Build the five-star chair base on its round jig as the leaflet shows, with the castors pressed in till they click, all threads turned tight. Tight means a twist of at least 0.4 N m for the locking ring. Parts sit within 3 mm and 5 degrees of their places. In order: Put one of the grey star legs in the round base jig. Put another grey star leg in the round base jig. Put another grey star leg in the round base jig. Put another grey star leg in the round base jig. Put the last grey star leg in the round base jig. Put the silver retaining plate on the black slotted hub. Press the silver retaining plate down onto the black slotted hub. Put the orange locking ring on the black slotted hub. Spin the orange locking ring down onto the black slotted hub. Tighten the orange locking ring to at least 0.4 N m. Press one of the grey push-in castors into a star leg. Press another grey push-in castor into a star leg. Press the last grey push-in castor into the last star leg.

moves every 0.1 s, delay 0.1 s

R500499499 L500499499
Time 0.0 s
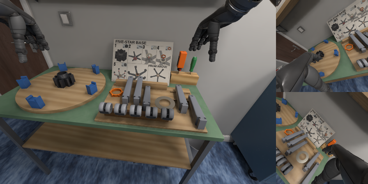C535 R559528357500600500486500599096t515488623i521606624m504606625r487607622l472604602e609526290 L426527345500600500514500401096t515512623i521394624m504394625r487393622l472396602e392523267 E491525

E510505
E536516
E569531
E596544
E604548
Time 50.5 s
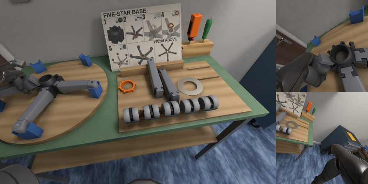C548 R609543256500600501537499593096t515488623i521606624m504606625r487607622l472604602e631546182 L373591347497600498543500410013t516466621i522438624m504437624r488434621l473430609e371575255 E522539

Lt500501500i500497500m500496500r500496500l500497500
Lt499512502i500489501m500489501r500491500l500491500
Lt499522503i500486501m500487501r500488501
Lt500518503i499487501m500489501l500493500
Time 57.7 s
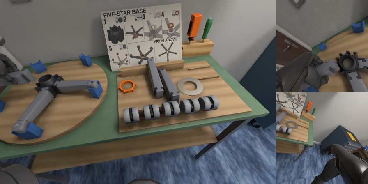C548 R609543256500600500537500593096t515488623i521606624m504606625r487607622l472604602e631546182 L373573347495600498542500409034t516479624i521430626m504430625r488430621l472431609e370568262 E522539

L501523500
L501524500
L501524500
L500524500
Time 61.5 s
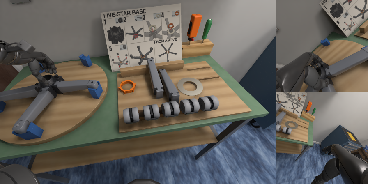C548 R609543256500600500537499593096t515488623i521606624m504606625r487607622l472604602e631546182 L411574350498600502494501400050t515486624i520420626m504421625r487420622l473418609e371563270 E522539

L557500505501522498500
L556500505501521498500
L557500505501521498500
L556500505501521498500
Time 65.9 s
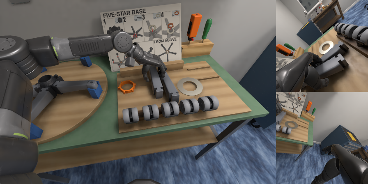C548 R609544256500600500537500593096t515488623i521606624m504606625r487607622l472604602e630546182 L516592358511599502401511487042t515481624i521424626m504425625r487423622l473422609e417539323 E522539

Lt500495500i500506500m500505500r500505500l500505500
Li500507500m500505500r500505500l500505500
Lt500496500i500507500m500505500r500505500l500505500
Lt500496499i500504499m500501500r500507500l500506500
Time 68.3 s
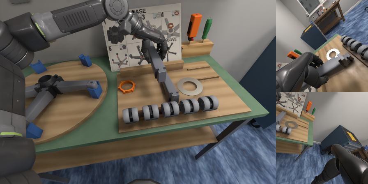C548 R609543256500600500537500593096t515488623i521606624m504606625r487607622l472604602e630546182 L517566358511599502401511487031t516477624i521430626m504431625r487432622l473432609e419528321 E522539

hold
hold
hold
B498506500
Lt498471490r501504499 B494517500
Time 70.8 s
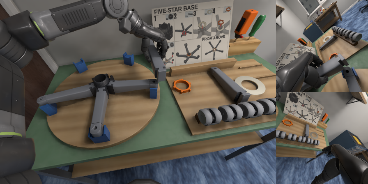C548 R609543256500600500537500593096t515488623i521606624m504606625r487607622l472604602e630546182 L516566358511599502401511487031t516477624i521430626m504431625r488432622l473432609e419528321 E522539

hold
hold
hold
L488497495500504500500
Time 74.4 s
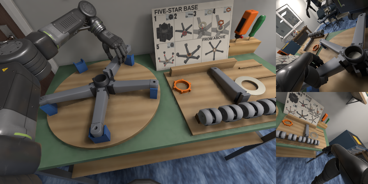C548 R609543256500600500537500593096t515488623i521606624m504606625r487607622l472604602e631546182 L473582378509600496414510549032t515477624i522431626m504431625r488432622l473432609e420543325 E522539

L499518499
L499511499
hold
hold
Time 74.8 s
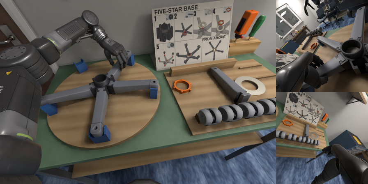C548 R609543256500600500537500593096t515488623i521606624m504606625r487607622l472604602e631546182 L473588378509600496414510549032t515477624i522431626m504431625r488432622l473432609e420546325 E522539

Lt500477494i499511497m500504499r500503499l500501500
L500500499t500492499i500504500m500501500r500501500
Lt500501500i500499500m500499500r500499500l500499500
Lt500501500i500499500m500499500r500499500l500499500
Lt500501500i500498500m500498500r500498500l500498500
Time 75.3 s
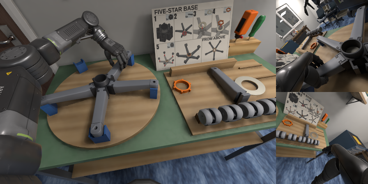C548 R609543256500600500537500593096t515488623i521606624m504606625r487607622l472604602e630546182 L473588378509600496413510549035t515480625i522430626m504430625r488431622l473431609e420546325 E522539

Lt500501500i500498500m500497500r500497500l500497500
Lt500505500i500494500m500494500r500493500l500492500
Lt500509499i500491499m500490500r500489500l500490500
Lt500507499m500493500l500492500
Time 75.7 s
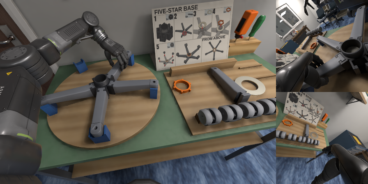C548 R609543256500600500537500593096t515488623i521606624m504606625r487607622l472604602e630546182 L473589378509600496413510549042t515483625i522425626m504425625r488426622l473425609e420546325 E522539

Lt500503500r500495499l500494500
hold
Lt500499500
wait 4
L499496499
L499485499
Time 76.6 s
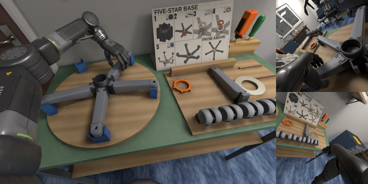C548 R609543256500600500537500593096t515488623i521606624m504606625r487607622l472604602e630546182 L473589378509600496413510549052t515487624i522419625m504420625r488419621l473417609e420546325 E522539

L502472498
L515467494499495501500
L530472488497489502500e500484499
L543485484495484503500e499488498
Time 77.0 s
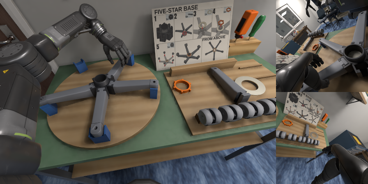C548 R609543256500600500537500593096t515488623i521606624m504606625r487607622l472604602e631546182 L476579376508600495412509546052t515487624i522419625m504420625r488419621l473417609e420541325 E522539

L549496481494482503500e499493498
L552504480494481503500e501497499
L554506480495480502500e504496501
L554506480495480502500
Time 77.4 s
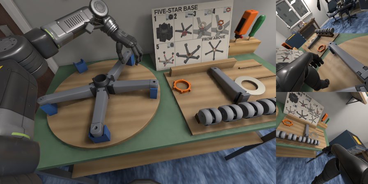C548 R609543256500600500537500593096t515488623i521606624m504606625r487607622l472604602e630546182 L494578369505599489403508523052t515487624i522419625m504420625r488419621l473417609e421538325 E522539

L554506480495480503500
L553506479495480503500
L553506480495479503500e522486504
L552506480495480502500e526484504
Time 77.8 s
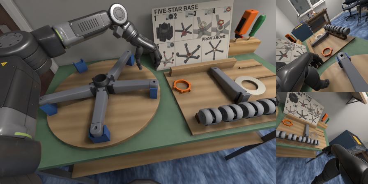C548 R609543256500600500537500593096t515488623i521606624m504606625r487607622l472604602e630546182 L515580361504599484400504496052t515487624i522419625m504420625r488419621l473417609e427535326 E522539

L551505481495481502500e529483503
L542504484496484502500e527486502
L530502488497488501500
L515501493499493500500
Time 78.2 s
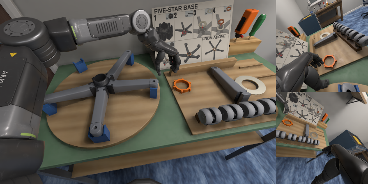C548 R609543256500600500537500593096t515488623i521606624m504606625r487607622l472604602e630546182 L533582354505598479404499473052t515487624i522419625m504420625r488419621l473417609e437529327 E522539

hold
L499499500
hold
hold
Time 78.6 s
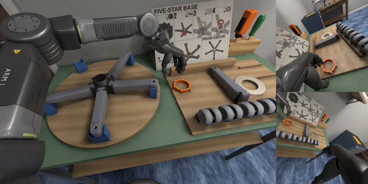C548 R609543256500600500537500593096t515488623i521606624m504606625r487607622l472604602e630546182 L536583353506597478405499469052t515487624i522419625m504420625r488419621l473417609e438529327 E522539

hold
hold
L498499499
hold
hold
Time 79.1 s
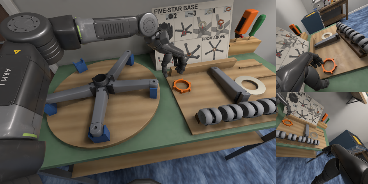C548 R609543256500600500537500593096t515488623i521606624m504606625r487607622l472604602e630546182 L536583353506597478405499469052t515487624i522419625m504420625r488419621l473417609e438529327 E522539

hold
B500499499
B502492495
B506480486
B510465476
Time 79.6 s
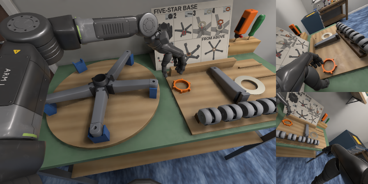C548 R609542256501600500537500593096t515488623i521606624m504606625r487607622l472604602e633546181 L536583353507597478405500469052t515487624i522419625m504420625r488419621l473417609e442529327 E522539

B512453468
L505500498500500501500 B513445464
B514443462
L498498499 B513448464
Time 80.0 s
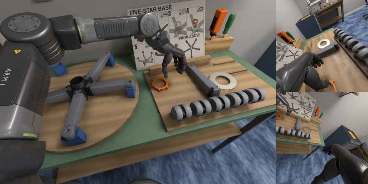C548 R609543256500600500538500593096t515488623i521606624m504606625r487607622l472604602e633546179 L536583353506597478405499469052t515487624i522419625m504420625r488419621l473417609e443529327 E522539

B511457470
B508469479
B505484489
hold
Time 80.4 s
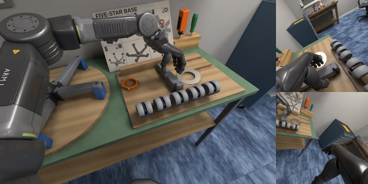C548 R608543256500600501537500593096t515488623i521606624m504606625r487607622l472604602e629545183 L534583354506597478405499469052t515487624i522419625m504420625r488419621l473417609e436529327 E522539

hold
hold
hold
hold
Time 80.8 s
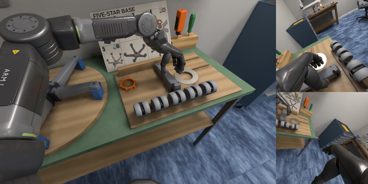C548 R609543256501600500537500593096t515488623i521606624m504606625r487607622l472604602e631546182 L535583353507597478405499469052t515487624i522419625m504420625r488419621l473417609e439529327 E522539

hold
hold
hold
L499507500
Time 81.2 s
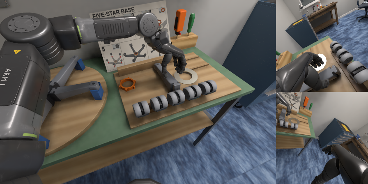C548 R609543256500600500537500593096t515488623i521606624m504606625r487607622l472604602e630546182 L535583353506597478405499469052t515487624i522419625m504420625r488419621l473417609e438529327 E522539

R499499499 L501516500
L501525499
L499526500
L498525500
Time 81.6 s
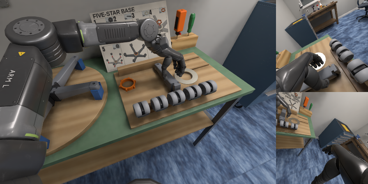C548 R609543256500600500537500593096t515488623i521606624m504606625r487607622l472604602e630546182 L536590353506597478405499469052t515487624i522419625m504420625r488419621l473417609e438533328 E522539

L498520500
L499512499e502503501
hold
hold
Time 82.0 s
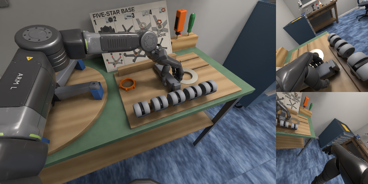C548 R609543256500600500537500593096t515488623i521606624m504606625r487607622l472604602e630546182 L536597353506597478405499469052t515487624i522419625m504420625r488419621l473417609e439535328 E522539

hold
hold
Lt500495500i499505500m500505500r500505500l500505500
hold
Lt500495500i500505500m500505500l500505500
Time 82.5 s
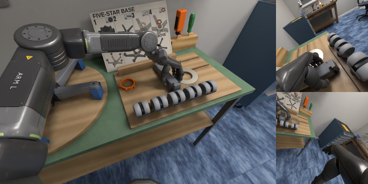C548 R609543256500600500537500593096t515488623i521606624m504606625r487607622l472604602e630546182 L536597353506597478405499469048t515485624i521422625m504422625r488421621l473420609e439535328 E522539

Lt500496500i500504500m500505500r500505500l500505500
Lt500496500i500504500m500505500l500505500
Li500504500m500505500r500504500l500505500
Lt499500500i500504500m500505500r500504500l500505500
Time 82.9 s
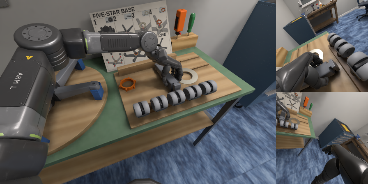C548 R609543256500600500537500593096t515488623i521606624m504606625r487607622l472604602e630546182 L536596353506597478405499469038t515481624i521427625m504428626r488427621l473426609e439535328 E522539

Lt500501500i500504500m500500499r500504500l500505500
Lt500494499i500502500m500501499r500505500
Lt502481497i500505499m500503499
Lt503471492i500510497m500507498
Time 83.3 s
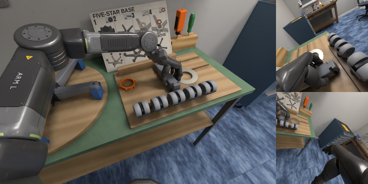C548 R609543256500600500537500593096t515488623i521606624m504606625r487607622l472604602e630546182 L536596353506597478405499469037t515481624i521430625m504429625r488431621l473431609e439535328 E522539

Lt502471492i500512497m500508498r500504499
Lt501472491i499515496m500510497l500502500
Lt500473492i499516496
hold
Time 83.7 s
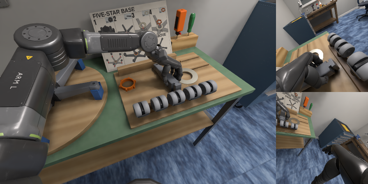C548 R609543256500600500537500593096t515488623i521606624m504606625r487607622l472604602e630546182 L536596353506597478405499469033t517478624i521429625m504430625r487431622l473432609e439535328 E522539

hold
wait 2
L499491499
L499478500
L499460500
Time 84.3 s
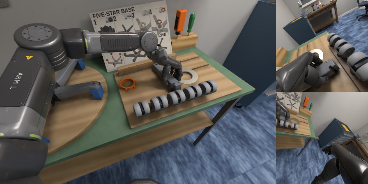C548 R609543256500600500537500593096t515488623i521606624m504606625r487607622l472604602e630546182 L536595353506597478405499469033t517478624i520429625m504430625r487431621l473433609e439534328 E522539

L498446500e499477494
L488443499501499500500t499472491r501504499l500501500e490473492
L473450499501497501500e477476488
L455466499501495501500e462484486
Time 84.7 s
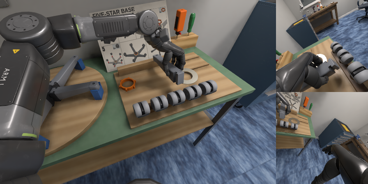C548 R609543256500600500537500593096t515488623i521606624m504606625r487607622l472604602e630546182 L533577354506598479405499468033t516478624i520429625m504430625r487431621l473433609e434525325 E522539

L443482500502494501500e452493484
L438495500502493502500e448499481
L437498499502493502500e448502478
L437497499502493502500t498472491l501502500e450505476
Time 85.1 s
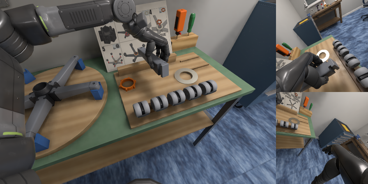C548 R609543256500600500537500593096t515488623i521606624m504606625r487607622l472604602e630546182 L513570354507598482408499460033t516478624i520429625m504430625r488431621l472433609e415523318 E522539

L436498498502493502500e451510474
L436498499502493502500e453514472
L436499499502493502500e456516470
L436498500502493502500e459519469
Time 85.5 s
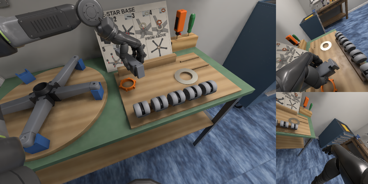C548 R609543256500600500537500593096t515488623i521606624m504606625r487607622l472604602e631546182 L489570354506599485413498451033t516478624i520429625m504430625r488431621l473433609e397529308 E522539

L437498499502493502500e463522469
L438498499502493502500e467524469
L438498499502493502500e471524469
L438498500502493502500
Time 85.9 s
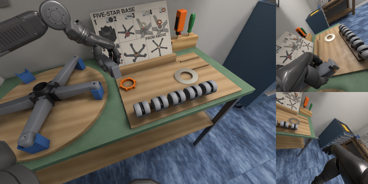C548 R609543256500600500537500593096t515488623i521606624m504606625r487607622l472604602e631546182 L468570354506599488417498444033t516478624i520429625m504430625r488431621l473433609e386535298 E522539

L438498500502493502500
L437498500502493503500
L436498500502493503500t497472491
L437498500502493503500
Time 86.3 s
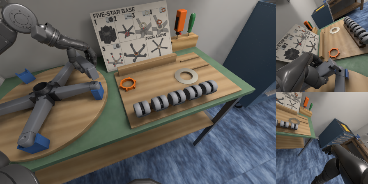C548 R609543256500600500537500593096t515488623i521606624m504606625r487607622l472604602e631546182 L444570354505599491423498436033t516478624i520429625m504430625r488431621l473433609e377546287 E522539

L438498500502494502500
L437497500503493502500
L438497500503493502500
L438498500502493502500
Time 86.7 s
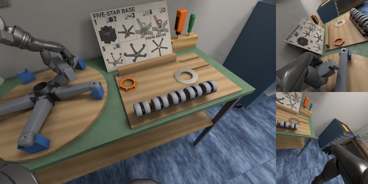C548 R609543256500600500537500593096t515488623i521606624m504606625r487607622l472604602e631546182 L417570355504600495430499429033t515478624i520429625m504430625r488431622l473433610e372557276 E522539

L438498500502493503500
L438498500502493503500
L438497500502493503500
L444498500502494502500
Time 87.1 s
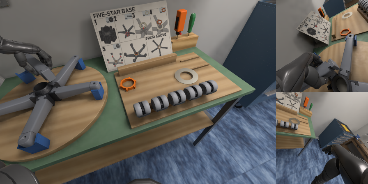C548 R609543256500600500537500593096t515488623i521606624m504606625r487607622l472604602e631546182 L393570355502600498437500422033t515478624i520429625m504430625r488431622l473433610e371560273 E522539

L457498500502495502500
L473498501
L488497501
hold
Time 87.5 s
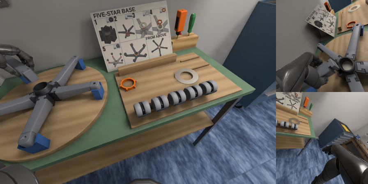C548 R609543256500600500537499593096t515488623i521606624m504606625r487607622l472604602e631546182 L377570355501600500442501419033t515478624i520429625m504430625r488431622l473433610e371559272 E522539

hold
hold
hold
hold
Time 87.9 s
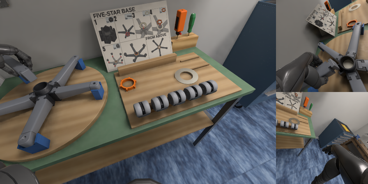C548 R609543256500600500537500593096t515488623i521606624m504606625r487607622l472604602e631546182 L377569355500600500442500419033t515478624i520429625m504430625r488431622l473433610e371559272 E522539

L502499500
L503498501
hold
hold
hold
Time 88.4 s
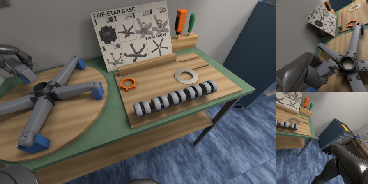C548 R609543256500600500537500593096t515488623i521606624m504606625r487607622l472604602e631546182 L378569355500600500442500419033t515478624i520429625m504430625r488431622l473433610e371559272 E522539

L502500500501500502500e501505500
L502502499501502503500
L503506499501503503500
L502510499501503503500
L502515499
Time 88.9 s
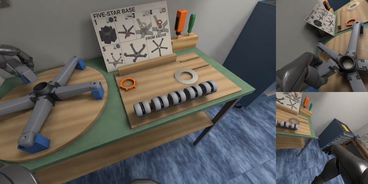C548 R609543256500600500537500593096t515488623i521606624m504606625r487607622l472604602e631546182 L378571355498600501440499420033t515478624i520429625m504430625r488431622l473433610e372561272 E522539

L501519499
L501522500
L501524500
L501524500
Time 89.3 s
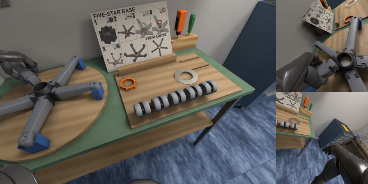C548 R609543256500600500537500593096t515488623i521606624m504606625r487607622l472604602e631546182 L378578355496600502439499421033t515478624i520429625m504430625r488431622l473433610e371563269 E522539

L501523500i501514497m501510497r500504499l500502499
L501522500e501511494
L501518500e501510495
L501511500
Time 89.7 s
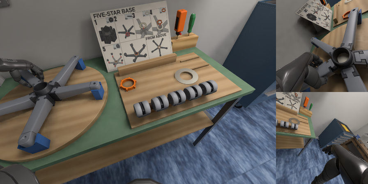C548 R609543256500600500537499593096t515488623i521606624m504606625r487607622l472604602e631546182 L378589355496600502439499421033t515479624i521430625m504430625r487431622l473432609e371568266 E522539

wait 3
L502499500t499478495i500510498m500507498r500503499l500501500
Lt499493499i500503500m500502500r500501500
Lt500501500i500499500m500499500r500499500l500499500
L501500500t500501500i500498500r500498500l500498500
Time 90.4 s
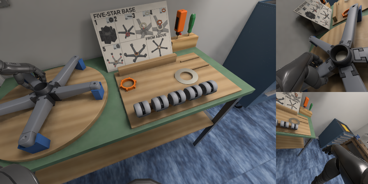C548 R609543256500600500537499593096t515488623i521606624m504606625r487607622l472604602e631546182 L378591355496600502439499421036t515480625i521429626m504430626r487431622l472432609e371568266 E522539

Lt500501500i500498500m500498500r500498500l500497500
Lt500501500i500498500m500497500r500497500l500497500
Lt500504500i500495500m500494500r500493500l500493500
Lt500506500i500493500m500493500r500491500l500490500
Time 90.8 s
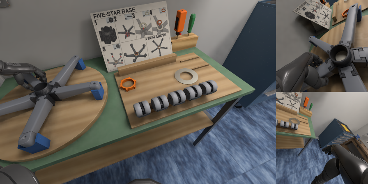C548 R609543256500600500537500593096t515488623i521606624m504606625r487607622l472604602e631546182 L378591355496600502439499421041t515483625i521426626m504426625r487427622l473428609e371568266 E522539

Lt500504500
Lm500497500l500494500
Lt500499500
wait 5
L501497500
L501487500
